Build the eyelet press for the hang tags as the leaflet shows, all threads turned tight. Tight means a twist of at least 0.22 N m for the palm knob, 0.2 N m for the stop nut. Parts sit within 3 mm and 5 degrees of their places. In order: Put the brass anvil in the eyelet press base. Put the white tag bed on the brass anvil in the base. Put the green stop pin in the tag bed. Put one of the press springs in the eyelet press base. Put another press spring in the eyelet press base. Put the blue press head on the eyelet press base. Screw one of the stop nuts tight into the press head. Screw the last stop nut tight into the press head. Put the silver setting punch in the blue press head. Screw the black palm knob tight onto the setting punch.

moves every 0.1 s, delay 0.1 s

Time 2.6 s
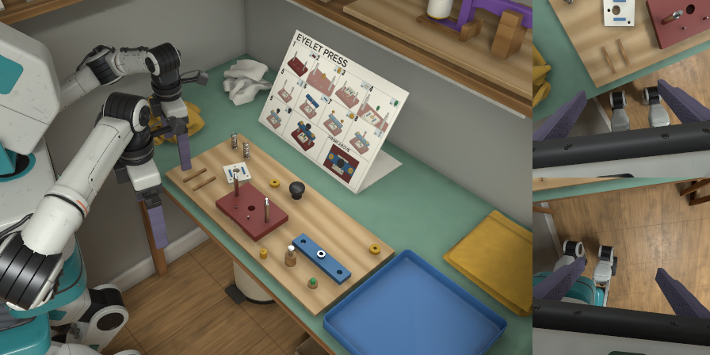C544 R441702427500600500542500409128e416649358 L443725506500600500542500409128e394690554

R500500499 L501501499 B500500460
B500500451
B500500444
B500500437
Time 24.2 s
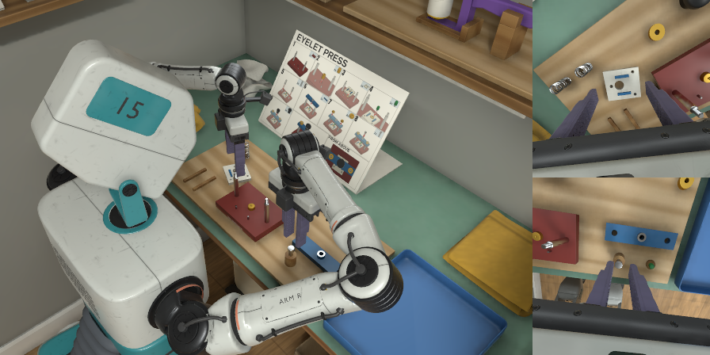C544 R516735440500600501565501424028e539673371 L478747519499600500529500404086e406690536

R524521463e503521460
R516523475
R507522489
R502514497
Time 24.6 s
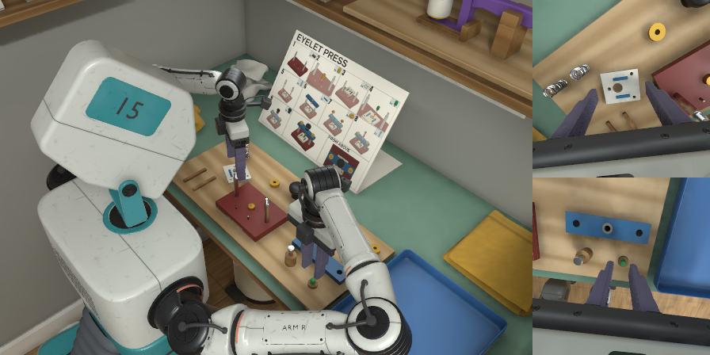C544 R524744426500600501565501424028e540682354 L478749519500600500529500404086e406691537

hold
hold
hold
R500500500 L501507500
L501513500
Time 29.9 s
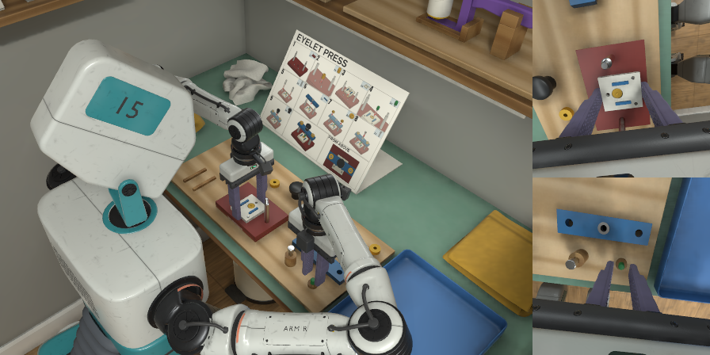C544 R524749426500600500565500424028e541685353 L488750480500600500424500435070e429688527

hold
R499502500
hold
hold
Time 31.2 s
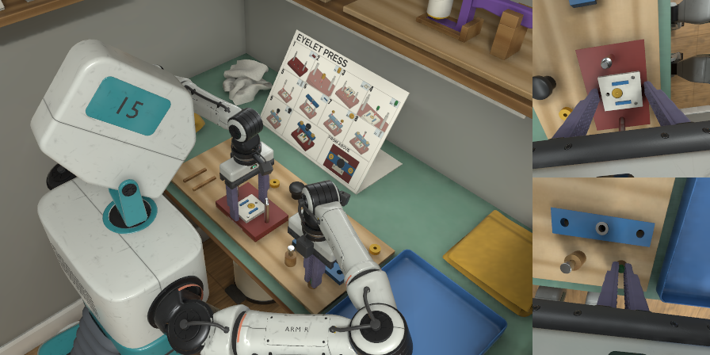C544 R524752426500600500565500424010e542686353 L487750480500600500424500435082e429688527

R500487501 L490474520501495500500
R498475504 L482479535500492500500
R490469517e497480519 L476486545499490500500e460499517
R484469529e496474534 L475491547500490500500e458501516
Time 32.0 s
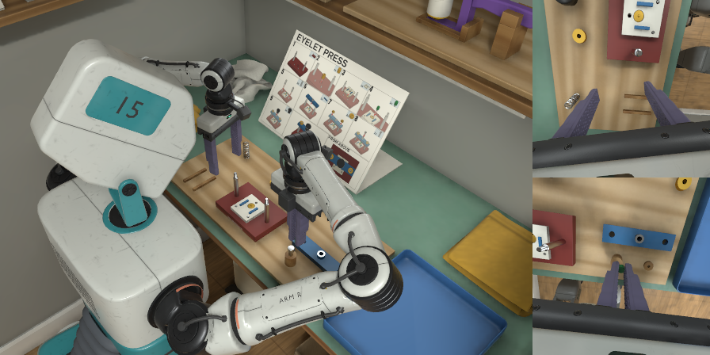C544 R514734444500600499565499424010e539674371 L471736512501600500442500418082e403686536

R476482544e484485545 L475493548500490500500e469506503
R477482544e481487544 L475493548500489500500e471505502
R476482544e478490544 L475493547501489500500
R476485544e475493543 L476493545501490501500
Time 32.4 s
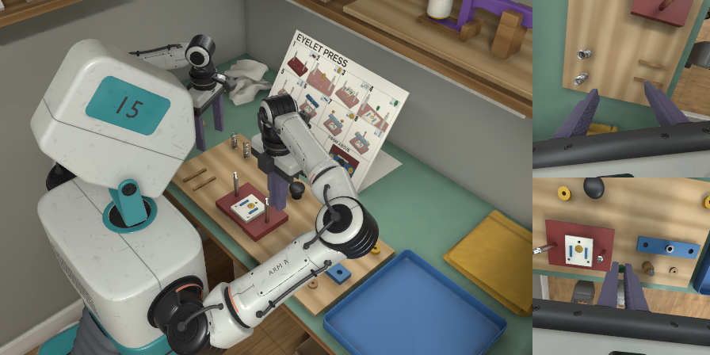C544 R504726463500600499565499424010e531667392 L460733532501600499456500410082e389689537

R477496544e475498542 L481494537501492501500
R478510541e478504538 L487496526501494500500
R484529529 L493498514
R492542517
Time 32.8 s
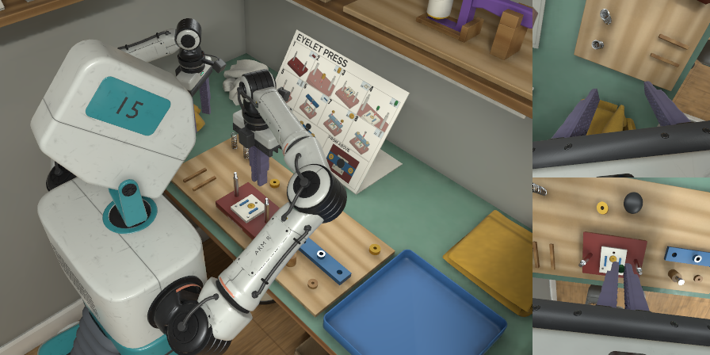C544 R493727481500600499565499424010e520666410 L452731547501600500466500406082e382690537

R498540507
R500530501
R500517500
R500508500
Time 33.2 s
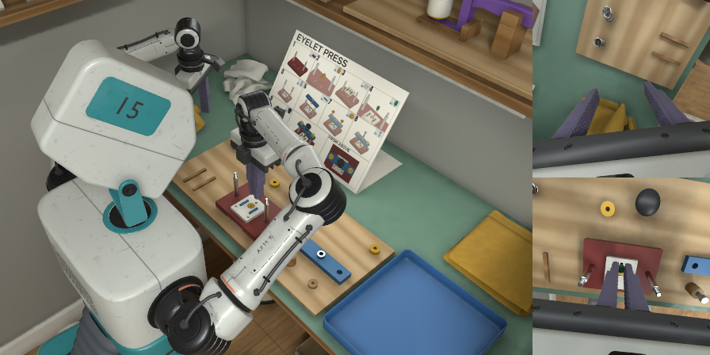C544 R492742484500600500565500424010e522673415 L452731547501600501466501406082e382690537

hold
R500501499
R500501499
hold
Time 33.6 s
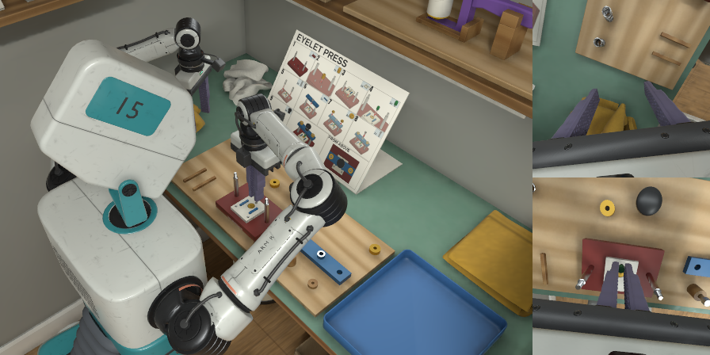C544 R492743484500600500565500424010e522674415 L452731547501600501466501406082e382690537

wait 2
R500502500
R500505499
R500506499
R500505499
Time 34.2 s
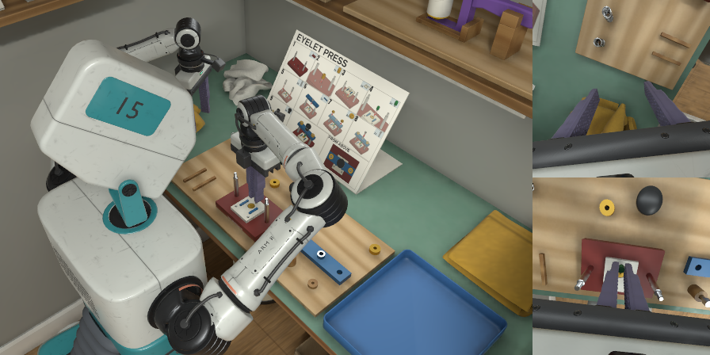C544 R492744484500600500565500424010e522674415 L452731547501600501466501406082e382690537

hold
R500501500
hold
hold
R500503500
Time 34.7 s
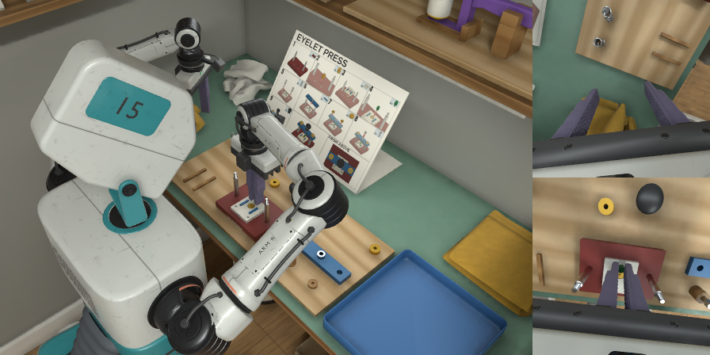C544 R492745484500600500565500424010e523675415 L452731547501600501466501406082e382690537

R500506500
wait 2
R500501500500500500512 L500500500500500500460
L500500500500500500460
L500500500500500500460
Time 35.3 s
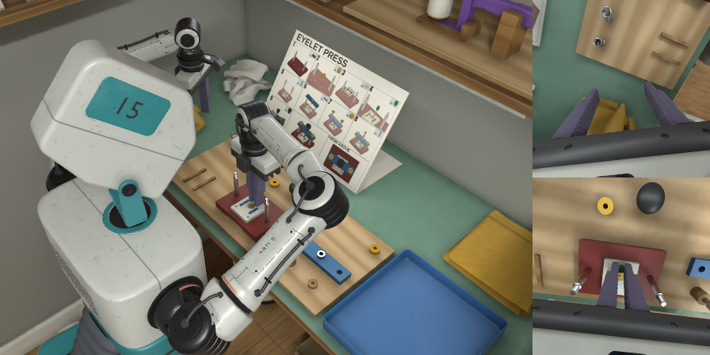C544 R492747484500600500565500424010e523675415 L452731547501600501466501406082e382690537

hold
L500500500500500500465
hold
hold
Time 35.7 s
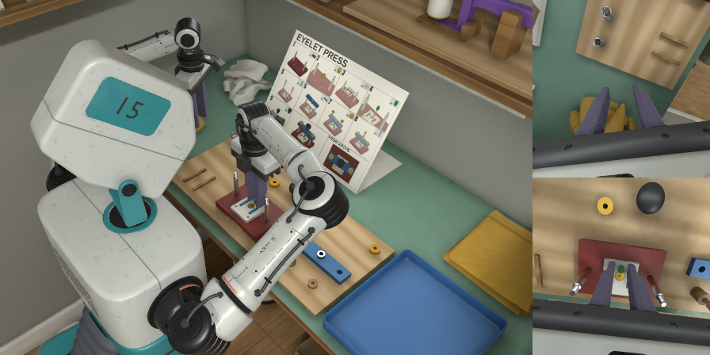C544 R492747484500600500565500424022e523675415 L452731547501600501466501406042e382690537

hold
R500498500 L501499500
R500488500 L506498498
R501474499e495487496 L513497495e511492499
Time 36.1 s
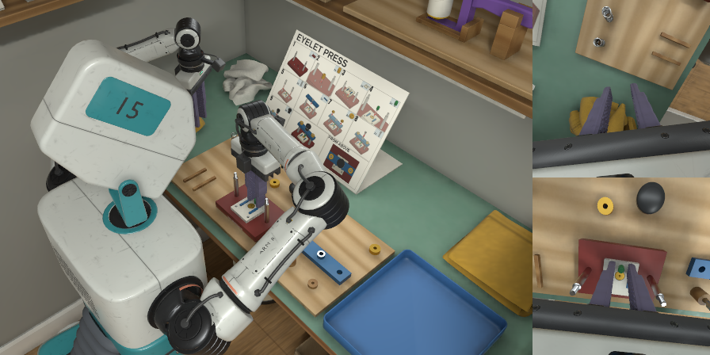C544 R492747484500600500565500424022e523675415 L452731547501600501466501406034e382690537

R506462494e496482491 L524502492e519488498
R513457488e500482484 L533508489e527491499
R523465478 L538513488e532496499
R530477470 L540514487e534498498
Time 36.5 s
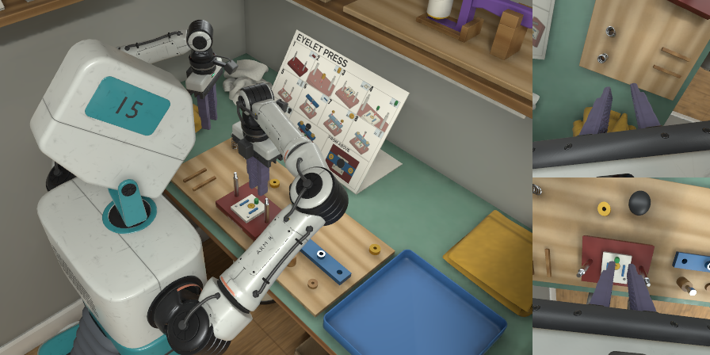C544 R495732481500600500565500424022e522669411 L462732544500600501466501406034e390687537

R534490465 L540513487e535498496
R536498463 L537511488
R537503462 L529509491
R537505463 L520506493
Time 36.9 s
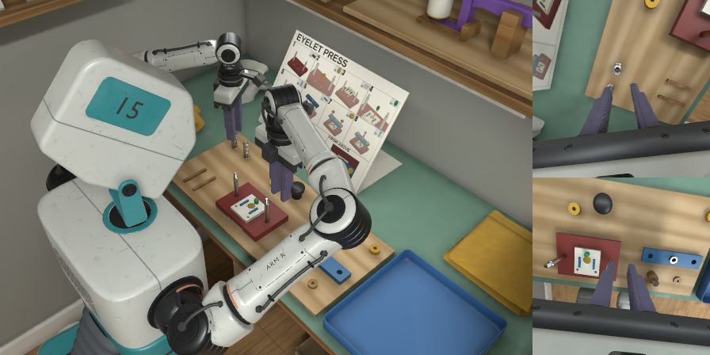C544 R509726467500600501565500424022e531668395 L478737538500600500466500406034e405686535

R537505463e514508461 L510503496
R537505463e511508461 L503501499
R537504463e509511462
R537504462e507513463 L500500500499500500500
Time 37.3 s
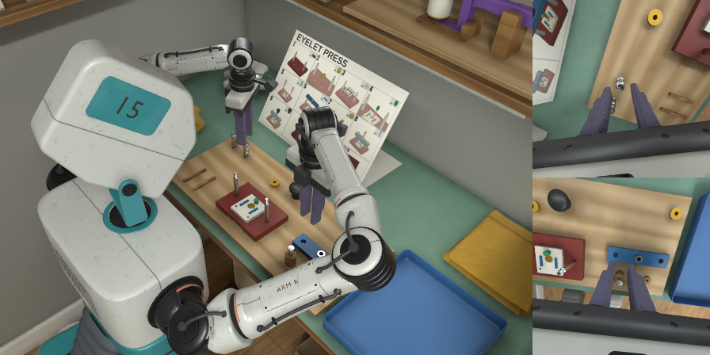C544 R526728451500600501565500424022e538672377 L484739536500600501466501406034e410686534

R537504462e505513464
R535504465e503512468
R528504472
R520503480
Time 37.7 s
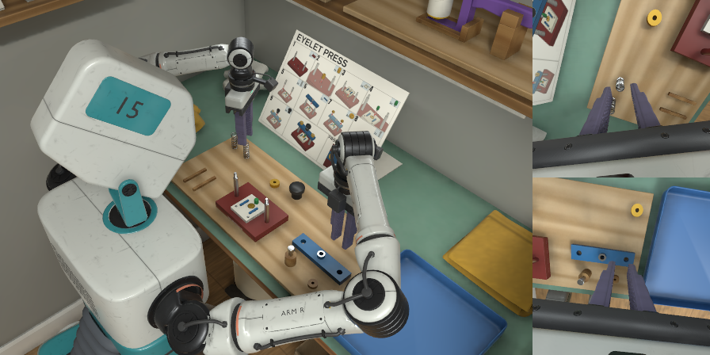C544 R541730435500600501565501424022e540678361 L484739536500600500466500406034e410686534

R511501489
hold
R500500500
hold
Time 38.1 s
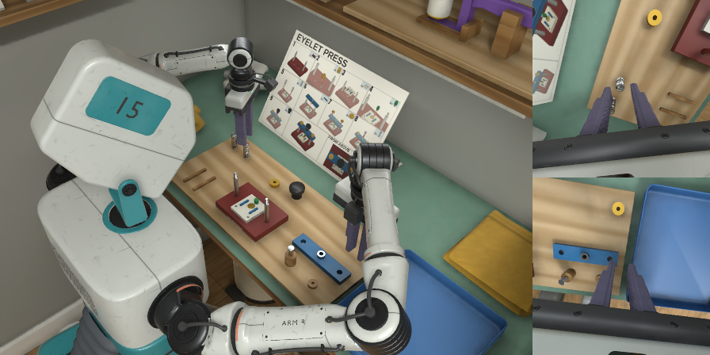C544 R547731429500600500565500424022e540680356 L484739536500600500466500406034e410686534

L500502500
L500509501
L501517502
L501521502
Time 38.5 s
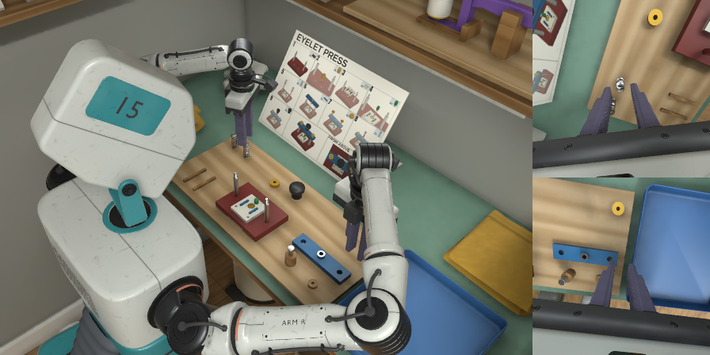C544 R547731429500600500565500424022e540680356 L484741537500600500466500406034e410687535

L501520501
L500513500
hold
hold
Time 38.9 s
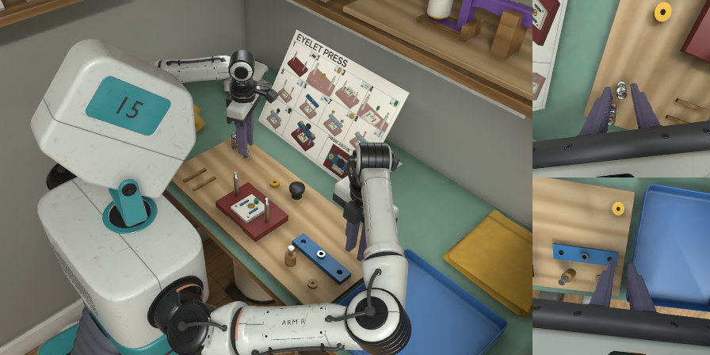C544 R547731429500600500565500424022e540680356 L484748537500600500466500406034e410691536

hold
L500500500500500500466
hold
hold
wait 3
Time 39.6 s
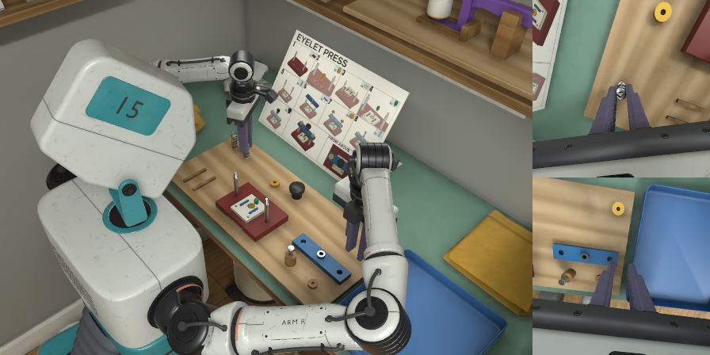C544 R547731429500600500565500424022e540680356 L484748537500600500466500406017e410691536

L500494500
L500484500
L500474499
L500468497e504483494
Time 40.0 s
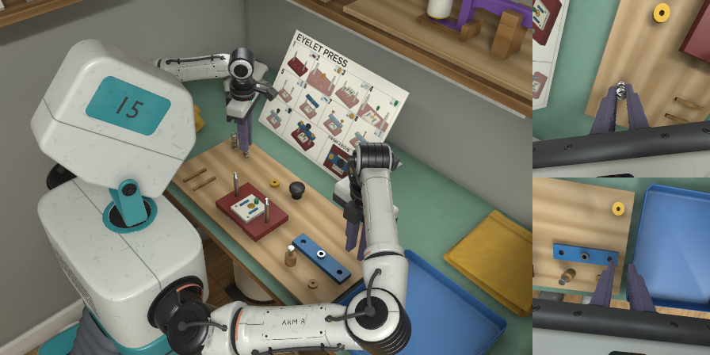C544 R547731429500600500565500424022e540680356 L484745537500600500466500406016e410690535

L502469489
L505474476
L508480464501500501500
L509483457
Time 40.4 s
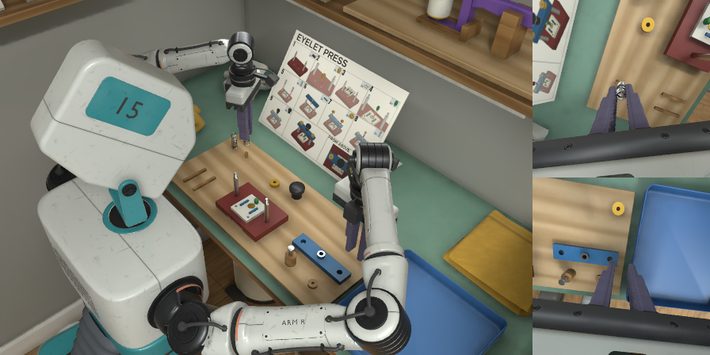C544 R547731429500600500565500424022e540680356 L485733532501600500466500406016e412683533

L510485454
L510485453499500500500e516485487
L510485453
L510485453
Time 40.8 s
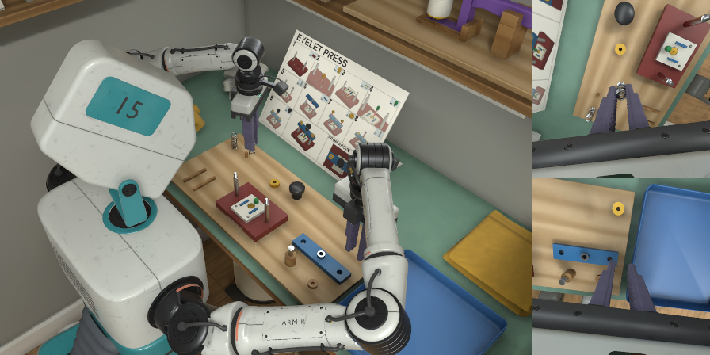C544 R547731429500600500565500424022e540680356 L490726512500600501466501406016e419677528

L510485454
L510485454
L510484454e519485478
L510485454e519484475
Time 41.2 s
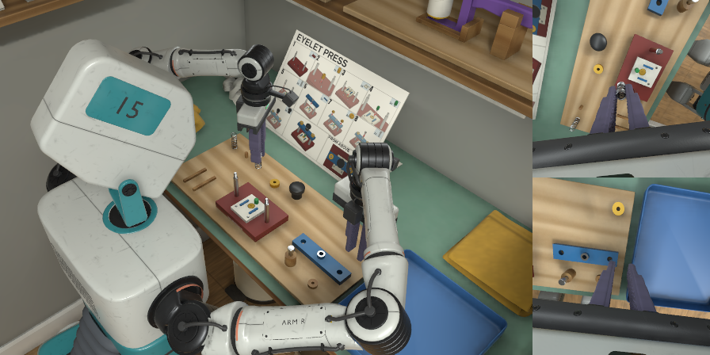C544 R547731429500600500565500424022e540680356 L494719492500600501466501406016e428672520

L509489456
L508497461
L506507473
L503517487
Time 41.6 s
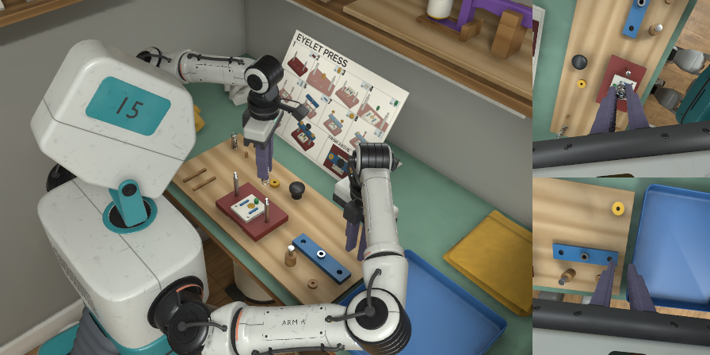C544 R547731429500600500565500424022e540680356 L498715473500600501466501406016e436667510

L501518497
L500510501
L500504501
L500502500
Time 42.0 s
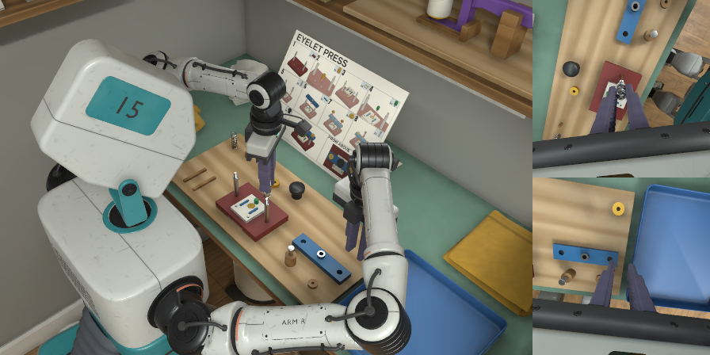C544 R547731429500600500565500424022e540680356 L499721470500600500466500406016e438669510

hold
hold
hold
L499504501
L498508501
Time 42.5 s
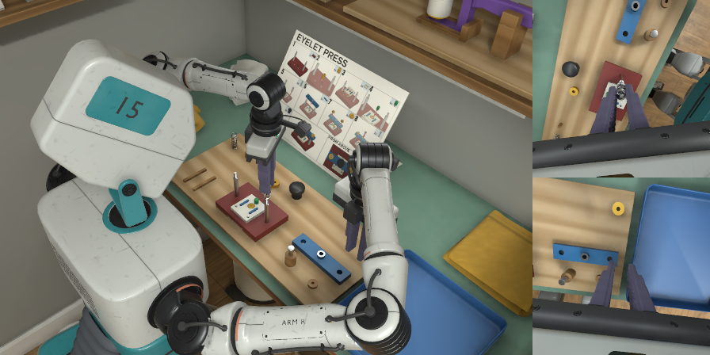C544 R547731429500600500565500424022e540680356 L499721470500600500466500406016e438670510

L498511501
L499513500e499503503
L500517500e499504504
L500519500
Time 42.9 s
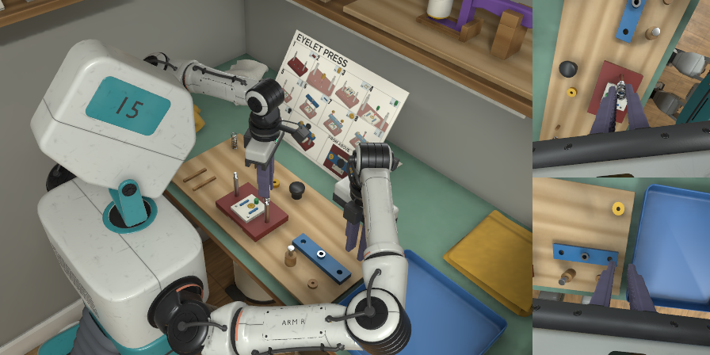C544 R547731429500600500565500424022e540680356 L498726470500600500466500406016e438671512

L500520500
L500520500
L500521500
L500520501
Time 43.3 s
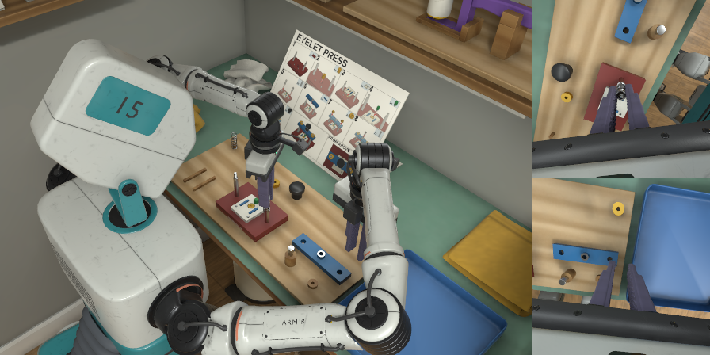C544 R547731429500600500565500424022e540680356 L498734470500600500466500406016e438675514

L500519500
L500516500
L500510500
hold
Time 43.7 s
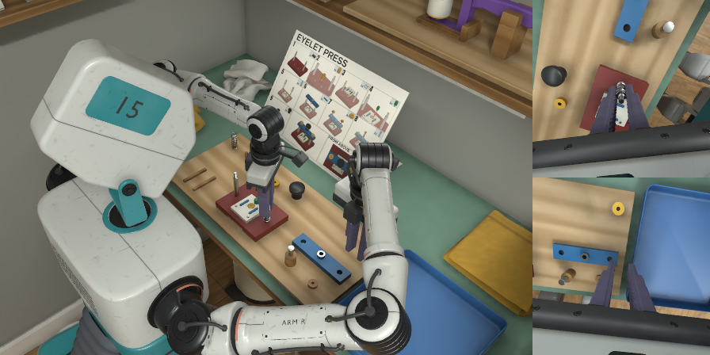C544 R547731429500600500565500424022e540680356 L498742470500600500466500406016e439678516

hold
L500501500499500500518
hold
hold
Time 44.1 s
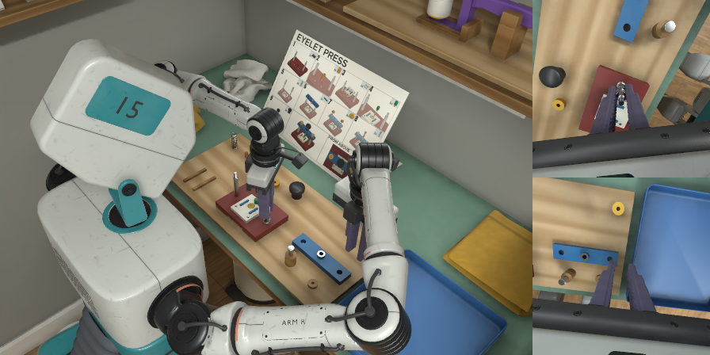C544 R547731429500600500565500424022e540680356 L498743470500600500466500406016e439679516

hold
hold
hold
L500492500
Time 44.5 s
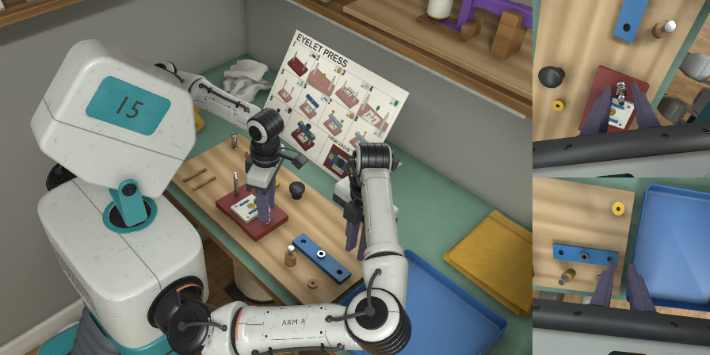C544 R547731429500600500565500424022e540680356 L498743470500600500466499406034e439679516

L500479501e497487495
L499466505
L496457513
L492462525
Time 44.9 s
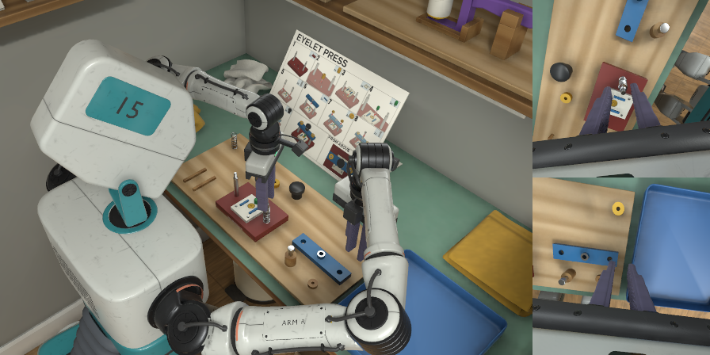C544 R547731429500600500565500424022e540680356 L498733472500600500466499406034e437675515

L488476540
L485493549e473502521
L484505551
L485511551501500500500
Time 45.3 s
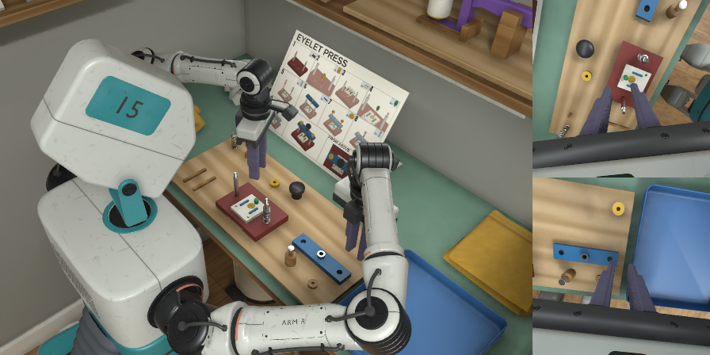C544 R547731429500600500565500424022e540680356 L492724490500600499466499406034e428673521

L485514551
L484514551
L484513551e474512514
L485513551e476509511
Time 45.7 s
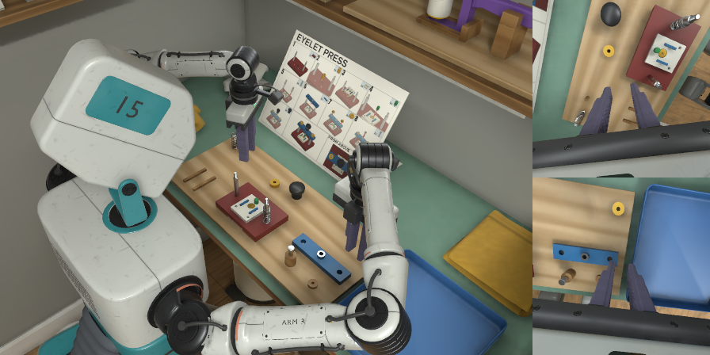C544 R547731429500600500565500424022e540680356 L485730512500600499466500406034e416679530

L486513551
L485513551
L484514551
L486512545
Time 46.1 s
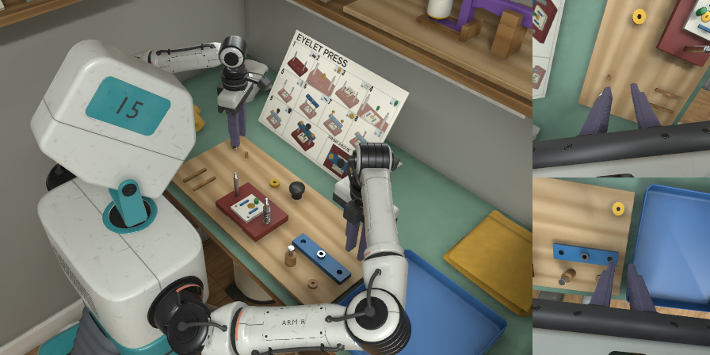C544 R547731429500600500565500424022e540680356 L479736534500600499466499406034e407685535

L490509535
L494505522
hold
hold
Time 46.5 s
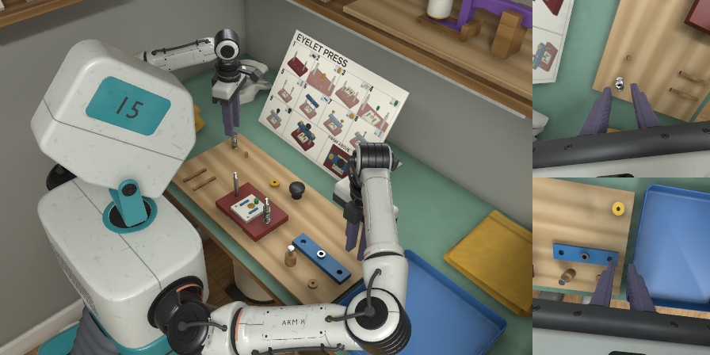C544 R547731429500600500565500424022e540680356 L475739547500600499466499406034e402688536

hold
L500500500
L500502500
L501509501
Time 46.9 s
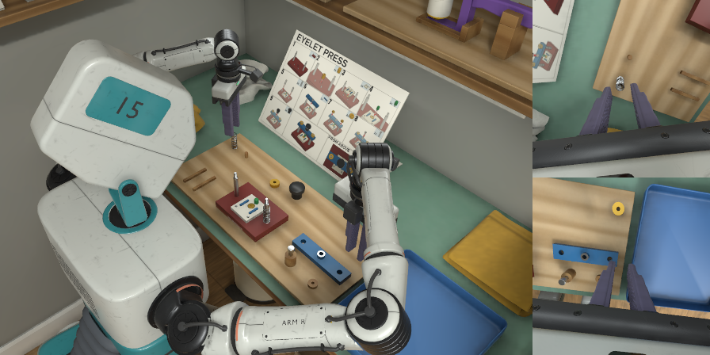C544 R547731429500600500565500424022e540680356 L475739547500600500466500406034e402688536

L501517503e498504501
L500521502e497505502
L500519501
L500512500
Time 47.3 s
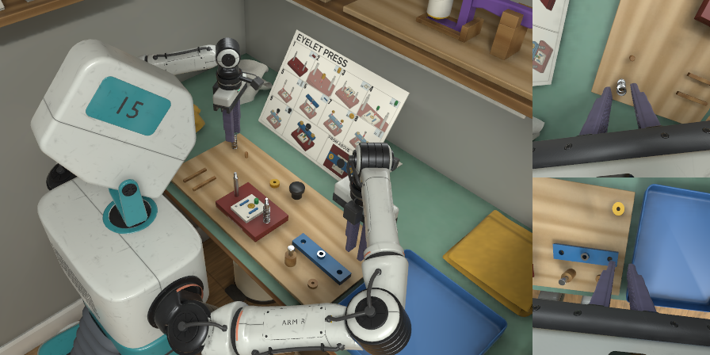C544 R547731429500600500565500424022e540680356 L475746548500600500466500406034e402690537

hold
L500500500
hold
R500500500500500500532 L500500500500500500466
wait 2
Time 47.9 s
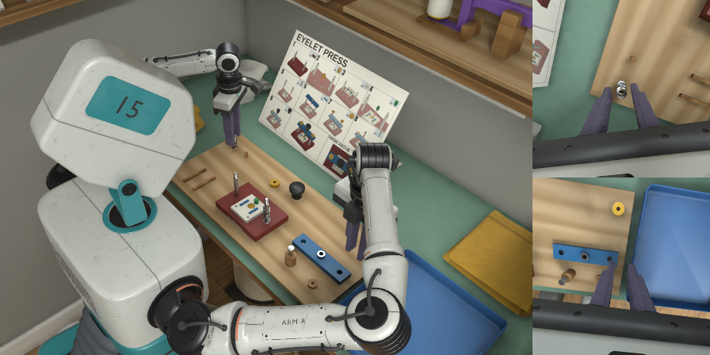C544 R547731429500600500565500424022e540680356 L475749548500600500466500406034e401692537

hold
hold
hold
R500499501500501500500 L500498500
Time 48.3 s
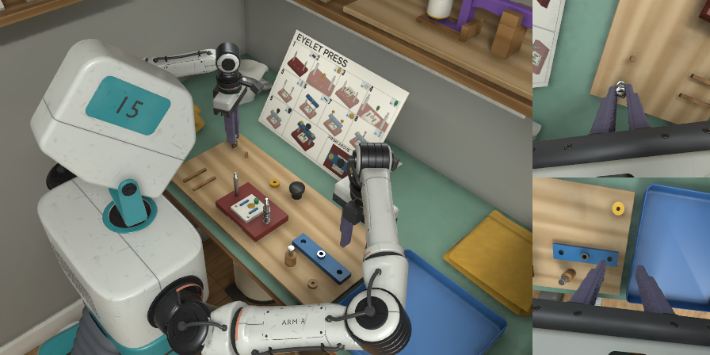C544 R547731429500600500565500424054e540680356 L475749548500600500466500406016e401692537

R496497504500507500500 L500489500
R492496507500515500500 L500478499
R489503510500526500500 L500468496
R487512512500536500500e498493509 L501465490
